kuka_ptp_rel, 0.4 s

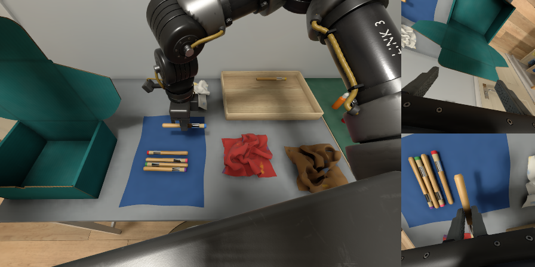R joints 114 6 -107 111 -69 17 119, 445 -46 102, 0 0 -100, 97 -26 0, 14. L joints 168 25 -129 101 -79 41 149, 471 287 466, 40 13 -91, -3 99 13, 110. Torso joints 629. Base. Head -14 55. Camera 120 -17 514, 56 -14 -82, -24 -97 0

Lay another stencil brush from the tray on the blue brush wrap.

R: PTP_REL {A1 -1.83, A2 -7.82, A3 2.64, A4 -0.68, A5 -0.22, A6 -1.58, A7 7.58}
R: GRIP(10.5)
L: PTP_REL {A1 -0.04, A2 -0.08, A3 0.00, A4 -0.07, A5 0.01, A6 0.02, A7 0.00}
